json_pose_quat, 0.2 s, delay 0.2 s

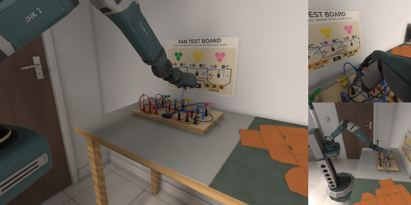R 732 -284 157, 72 23 -65, 35 -93 6, 0, tips 18 37 106, 19 56 108, 6 45 63. Base. Camera -124 -415 364, 90 30 -31, 31 -95 -3
{"arm": {"position": [0.732, -0.284, 0.157], "rotation": [0.048, -0.893, -0.174, -0.413], "gripper": 0.000, "thumb": [0.018, 0.037, 0.106], "index": [0.019, 0.056, 0.108], "middle": [0.006, 0.045, 0.063]}, "base": [0.000, 0.000, 0.000]}

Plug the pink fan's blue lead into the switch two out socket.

{"arm": {"position": [0.749, -0.276, 0.080], "rotation": [0.072, -0.876, -0.138, -0.456], "thumb": [0.020, 0.049, 0.099], "index": [0.022, 0.043, 0.100]}}
